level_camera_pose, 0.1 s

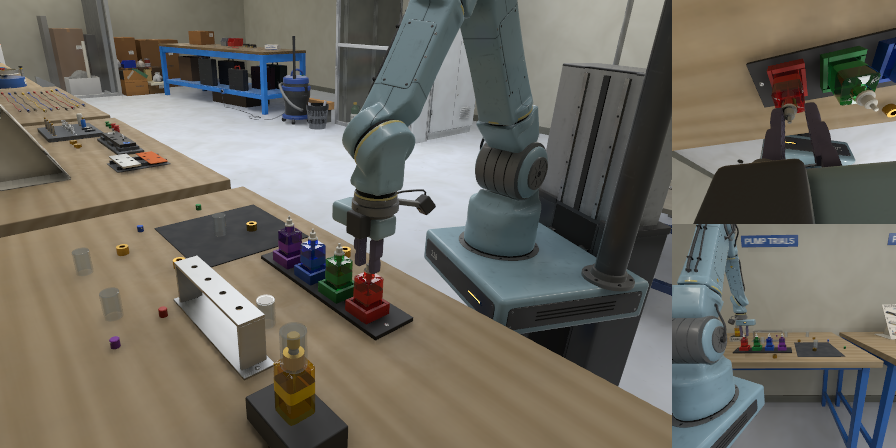R 62 346 651, 0 100 0, -63 0 77, 21. Base. Camera 448, 1 40 92, 100 -2 0
R516587413500600500437500577021 B500500500

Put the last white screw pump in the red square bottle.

R516584413
